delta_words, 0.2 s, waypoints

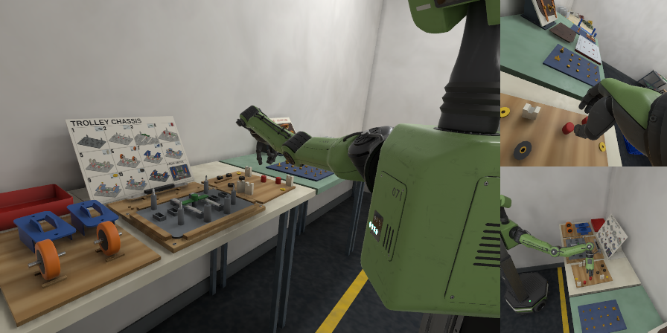R 81 281 1147, -1 100 3, 81 -1 58, 32, tips 15 23 124, 23 71 125, 7 71 125, -10 40 66. Base. Camera 383, 2 26 97, 100 -6 0

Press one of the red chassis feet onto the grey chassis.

R right 2 down 19 near 1 tipnear 1 cw 1 close 1t500500500i500500500r500500500 B500500500
